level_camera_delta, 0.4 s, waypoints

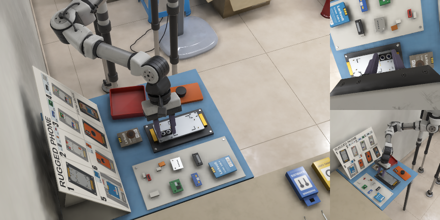R -19 1066 694, 12 93 -34, -94 0 -34, 37. Camera 1126, -2 81 59, 100 2 0

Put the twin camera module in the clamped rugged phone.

R499505499500500500496
